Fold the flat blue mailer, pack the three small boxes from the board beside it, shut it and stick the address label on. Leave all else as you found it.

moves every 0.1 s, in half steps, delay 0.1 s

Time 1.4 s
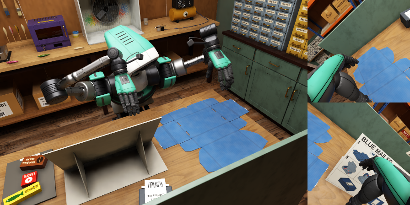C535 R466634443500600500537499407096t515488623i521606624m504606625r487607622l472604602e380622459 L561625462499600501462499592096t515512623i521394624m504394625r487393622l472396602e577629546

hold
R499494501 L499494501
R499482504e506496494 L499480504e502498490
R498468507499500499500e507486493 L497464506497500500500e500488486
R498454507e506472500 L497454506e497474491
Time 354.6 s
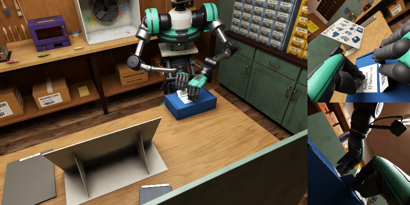C535 R532667519478543413520414452000t516536624i520547625m504550625r488547622l472549610e458662604 L541672501480596481570527566000t513456621i523451625m503451624r487449622l472447609e617641592

hold
Rt501508498i500495498 Lm499496503
Rt500503499i500498499m500499499
Rt500499500i500501500m500501500
Rt500499500r500501500l500501500
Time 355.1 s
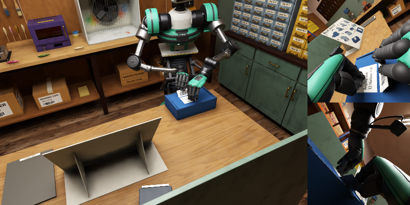C535 R532667519478543413520414452000t516536624i521547625m503549625r488547622l472549610e458662604 L541672501480596481570527566000t512457620i523453625m503451624r487449622l472447609e617641592

Rt500498500i500502500m500502500r500503500l500503500
R501502499t499498500i500503500m500503500r500504500l500504500
Rt499495500i500506500m500506500r500506500l500505500
Rt499489500i500515501m500514500r500515500l500516500
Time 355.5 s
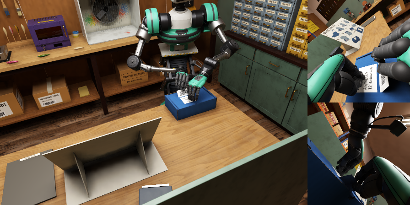C535 R532666519477543413520414453003t516533624i520550624m503552625r488550622l472552609e458662604 L541672501480596481570527566000t512457620i523453625m503451624r487449622l472447609e617641592

Rt499485500i500516501 Li502495502
Rt499486500m501510500r500508499l500510500
Rt499490500r500507500l500506500
hold
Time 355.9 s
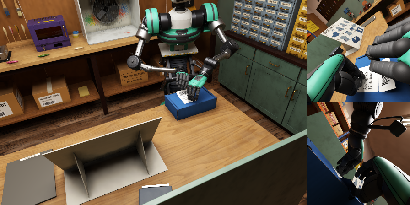C535 R532666519478543413520414453029t515522624i520566625m504566625r488563621l472567610e458662604 L541672501480596481570527566000t513457620i524450626m503451624r487449622l472447609e617641592

Ri501501500 Li499500500
Rt499493500 Li499501500
Lm499497502
Li499501499
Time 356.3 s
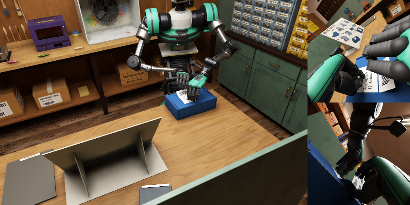C535 R532666519478543413519414453031t515521624i521567625m504567625r488568622l472570610e458662604 L541672501480596481570528566000t513458620i523450626m503451624r487449622l472447609e617641592

Lt500498500i498503499m500498502
Rt499493501 Lt502484495i498510496m500502500
R497506506 Lt504472487i497517492m501506498
R493504515 Lt505470485i497518491m501508497
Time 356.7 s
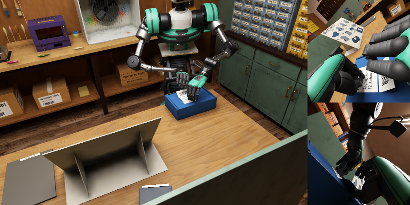C535 R532666519478543413519414452031t515521624i521567625m504567625r488568622l472570610e458662604 L541672501480596481570527566000t513456620i523451625m503451624r487449622l472447609e617641592

R491504522t498493501 L506522500i497517491
R492504524t496493500 Li499518491
R495504518t494493500
Li499518491m503508497
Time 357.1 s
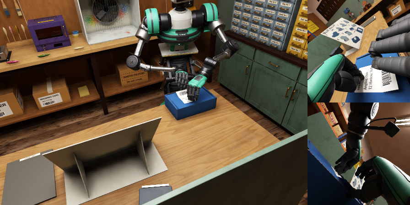C535 R531666523478543413520414453033t514520624i521567625m504567625r488568622l472570610e456662606 L541672502480596481570528566000t512450620i520452625m502450624r487449622l472447609e617641592

Lt508475486m503509496
R501502496t499495500 Lt507476485
R500502497t500496500 Li499517491
Lt505477485i500517492m501509497
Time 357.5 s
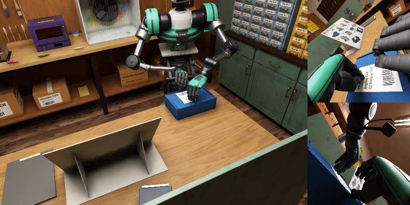C535 R531665523478543413520414453034t513519624i521567625m504567625r488568622l472570610e456662606 L541673501480596481570528566000t512450620i521452625m503450624r487449622l472447609e617641592

Rt501497500 Lt505477484i500516492
Rt501498501 L504520499t505477484m501508497
Rt502498501 Lt505480486i503514494m502507498
Rt502498501 L504522496t504488492i505507498m501505500
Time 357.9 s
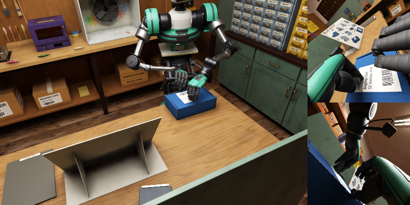C535 R531665523478543413520414453033t514520625i521567625m504567625r488568622l472570610e456662606 L541673502480596481570527566000t510451619i517453624m502449624r487449622l472447609e617641592

Rt502498500 Lt503495496i506502500m501502501
Rt502498500 L504522499t501503499i506497501m500499502
Lt498508501i502494502m500497503
R497502500t502498500
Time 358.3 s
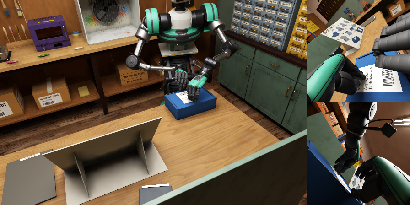C535 R531666523478543413520414452032t514520625i521567625m504567625r488568622l472570610e456662606 L541673501480596481570528566000t513454618i524453625m502451623r487449622l472447609e617641592

R494496508
R490488518 Li500499500
R488476525t500498501 Li499501499
R488468525t499502500 Li498502499
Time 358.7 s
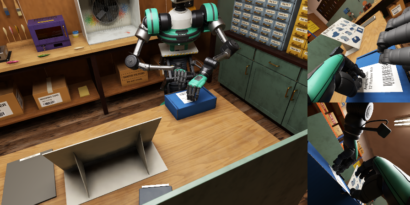C535 R529663527478543413520414452034t516519625i521567625m504567625r488568622l472570610e453662608 L541672501480596481570528566000t512458619i524449626m503450624r487449622l472447609e617641592

R494476517t499505500 Lm499498503
Rt499506499 Lt500489495i498508497m500501501
Rt500505500 Lt502477488i496515493m500505499
Lt502474486i497515493m500506498
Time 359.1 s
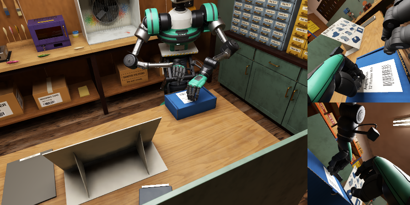C535 R528660529478543413520414452028t515524624i521567625m504567625r488568622l472570610e452661609 L541672501480596481570528566000t512455618i523455623m502450624r487449622l472447609e617641592

Rt500502500 Lt501484492i498507497m501504499
Lt499495497i500501500m501502501
R500502494 Lt498503500i501497501m501500502
R500504492 Lt497508502i500494502m500499503
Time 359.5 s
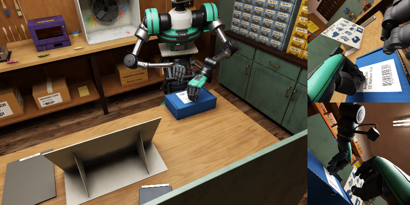C535 R528660529478543413520414452026t515526624i521567625m504567625r488568622l472570610e452661609 L541673502480596481570528566000t512452617i523456623m502450624r487449622l472447609e617641592

hold
Li501496502
Lm500498502
Li500501500
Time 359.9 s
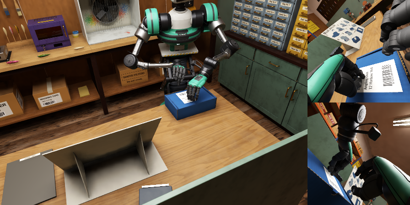C535 R528660528478543413520414453026t515526624i521567625m504567625r488568622l472570610e452661608 L541672501480596481570528566000t511457618i523450626m503451624r487449622l472447609e617641592

R500502492504496499500t500501500r500498500l500498500 Li499501500
R500502480514486495500t500507498i500497499m500498499 Li499501500
R499502470526478492500t500504500i500496500m500496500r500496500l500496500 Li499501500
R499502465530474491500t500508498i499496499m500498499
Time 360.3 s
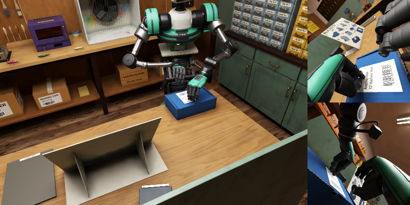C535 R529660526484549414521417448021t515530624i521566625m504566625r488566622l472568610e450660608 L541672501480596481570528566000t511458619i522451625m503450624r487449622l472447609e617641592

R501502463530474491500t500497501i500501501m500500501r500499500
R501500463530474491500t500499500i500499500m500500501r500498500l500498499e465456484
R501502466530472491500t500506498i500496499m500498499r500496500l500496499e465452481 Li499500500
R499502465530472491500t500499501i500499500m500499500r500499500l500498500e469452482 Lm500499502
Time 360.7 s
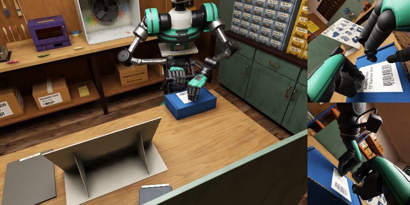C535 R530661519505569427529429435016t515532623i521563625m504564625r488562622l472564609e442650604 L541672501480596481570528566000t511458619i521452625m503450624r487449622l472447609e617641592

R501504463530474491500t500501501i500497500m500495500r500496500l500496500e475454483
R502502462530474491500t500500502i500498501m500497501
R502508462528474492500t500504500i500496500m500495500r500496500l501497500
R505512459524480493500m500498500
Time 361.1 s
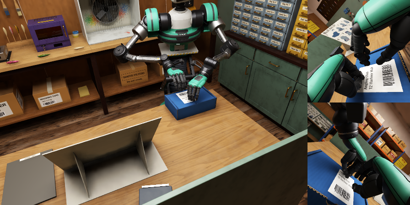C535 R531663512521581446538442428011t515534625i521560625m504560625r488559622l472560609e438641600 L541672501480596481570528566000t511458619i521452625m503450624r487449622l472447609e617641592

R508518459518488496500t501511497i500495499m500496499
R511526462514494500500t499500500i500499500m500499500
R509530469508498503500t500503499i500499499 Lt499500501
R506532483t500508497i500495498m500497499
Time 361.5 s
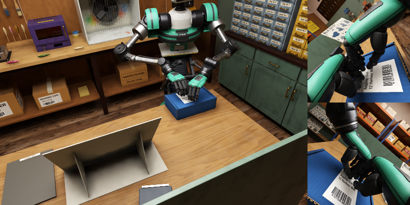C535 R533667506525586456542449425002t515539624i521554624m504558625r488558622l473560609e441639595 L541672501480596481570528566000t511458619i521451625m503451624r487449622l472447609e617641592

R502530493t500499500i500503501m499500500
Rt500503499i500501501m500499499 Lt499501500
Rt500498501i500503501m500501500
R501508496t501502500i500501500m500499500
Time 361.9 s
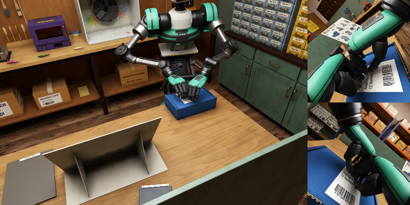C535 R533670505525586455542449425000t515542623i521554624m504556625r488558622l473560609e442640595 L541672501480596481570528566000t511458619i521451625m503450624r487449622l472447609e617641592

Rt501508497i500498499m500498499
Rt500495502i500503502m500500501
Rt500493502i500504502m500501501
R501508496t500493502i500504502
Rt500493502i501505501
R500510500t500492502
R497508508t500491503i501505501
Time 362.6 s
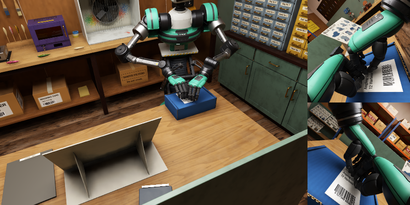C535 R533670505525586455541449425000t515542622i521555625m504556625r488558622l473560609e442640595 L541672501480596481570528566000t511459619i521452625m503450624r487449622l472447609e617641592

R494508517t500489503i500506502
R493508521t500488503i500504501
R490510521t500488503i499500500
R490510521t500488503i500497499
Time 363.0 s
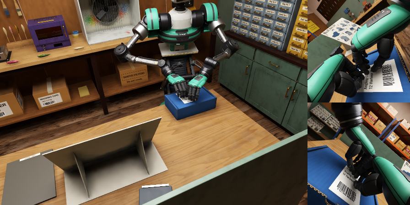C535 R532670509525586455542449425003t515541623i521560626m504556625r488558622l473560609e440640597 L541672501480596481570528566000t511459619i521452625m503450624r487449622l472447609e617641592

R490510521t500487503
R490510521t500487503
R490510521t499487503
R491510522t499486503
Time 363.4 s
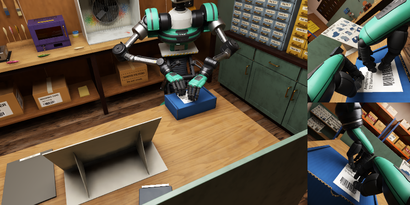C535 R530669514525586455542449425003t516539624i521557626m504556625r488558622l473560609e437640601 L541672501480596481570528566000t511459619i521452625m503450624r487449622l472447609e617641592

R491510520t499486503
R494510511 Lt499500501
Rt499486503
hold
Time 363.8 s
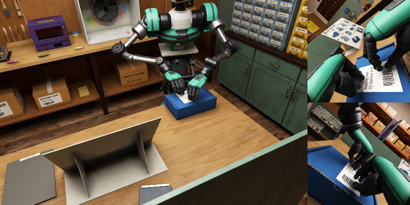C535 R529669516525586455542449425005t515537624i521557625m504556625r488558622l473560609e435639602 L541672501480596481570528566000t511458620i521451625m503450624r487449622l472447609e617641592

Lt499500500
R497502500 L503512500t501489496i500507497m500503500
R497478497 L504486499t503476489i499514493m501506497
R483456497504502501500t499484501i500503500m500504500r500504500l500504500 L515464507t504479491i499512494m501506497r500498500l500498501
R449448499506504503500t500488499i500509500m500510500r500509500l500508500 L548450529501496501500t503498500i500494501m501493501r499487502l497489503
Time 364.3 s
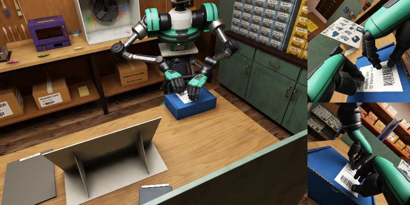C535 R528665516524587457541450424018t514525627i521558625m504557625r488558622l473560609e434637602 L542669502481597482570526566000t509454619i519455623m502448626r487449622l472447609e618640592

R416454506507508504500t501494498i500514500m500513500r500512500l499512500 L578456552499492501500t502526505i502471504m500476502r500475501l499478502
R401460507510510504500t501494498i500517500m500514500r500515500l500513501 L591462562499490501500t504539505i502461503m500468501r500473500l500471500
R399464505510510504500t500491499i500518500m500516500r500516500l500517500 L591464562500490503500t503535504i501474501m501479499r501482499l501480499
R397464502510510504500t500490499i500514500m500516500r500513500l500516500 L591464560501490501500t503519500i501485498m502487498r501489499l501488498
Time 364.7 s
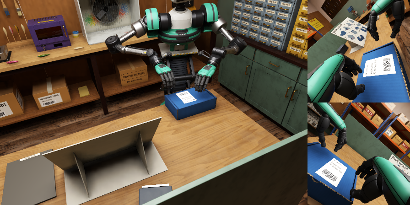C535 R509656517519590460538456419045t515516625i521577626m504575625r488576622l472577610e424624610 L559660513481596479565528570052t512486624i520420627m503419627r487421623l471418611e636641602

R395464501510510504500r500510500 L592466561501490501500t502506500r500493499l502494498e585482565
R397464502511510506500t500496500 L591464562500490500500e582474568
R412470504510508504500 L591464562500490500500
R452482502 L591464562501490501500
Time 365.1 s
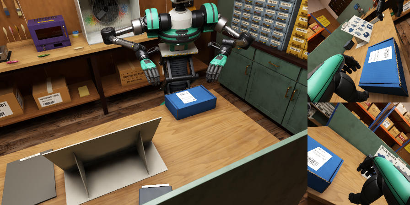C535 R488649518514593465534463413062t515508624i521585626m504586625r488585622l472588610e418613620 L578653526482596477559529575063t514492624i521415625m504414626r487414622l473412609e653636617

L577470554501492501500
L543484530
R500502500 L514496509
hold
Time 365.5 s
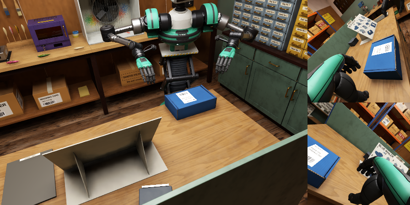C535 R486648518513593466533464413063t515508624i521585626m504586625r488586622l472588610e417612621 L588649533482596477556529577063t514492624i521415625m504414626r487414622l473412609e661632627

hold
hold
hold
R500498503
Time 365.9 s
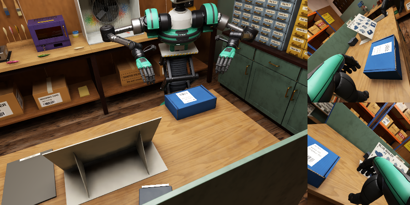C535 R486649518513593466533464413063t515508624i521585626m504586625r488586622l472588610e417612621 L588649533482596477557529577063t514492624i521415625m504414626r487414622l473412609e661632626

hold
R500500503
hold
hold
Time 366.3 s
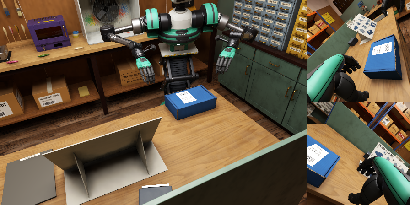C535 R486649518513593466533464413063t515508624i521585626m504586625r488586622l472588610e417612621 L588649533482596477557529577063t514492624i521415625m504414626r487414622l473412609e661632626

hold
hold
hold
hold
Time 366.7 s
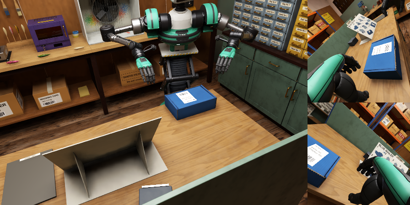C535 R486649518513593466533464413063t515508624i521585626m504586625r488586622l472588610e417612621 L588649533482596477557529577063t514492624i521415625m504414626r487414622l473412609e661632626

hold
hold
hold
hold
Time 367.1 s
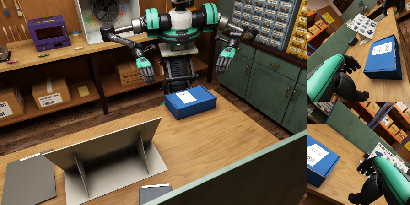C535 R486649518513593466533464413063t515508624i521585626m504586625r488586622l472588610e417612621 L588649533482596477557529577063t514492624i521415625m504414626r487414622l473412609e661632626

done
